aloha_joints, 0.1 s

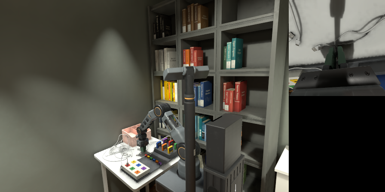R joints 2 38 99 0 43 -2, 536 -19 32, 0 0 -100, -1 -100 0, 10. Torso joints 401. Base. Camera -495 832 762, 74 -65 -18, -67 -74 -6
[0.039, 0.656, 1.731, -0.004, 0.752, -0.027, 0.11, 0.401, 0.000, 0.000, 0.000]

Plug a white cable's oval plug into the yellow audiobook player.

[0.040, 0.629, 1.815, -0.004, 0.699, -0.028, 0.00, 0.401, 0.000, 0.000, 0.000]
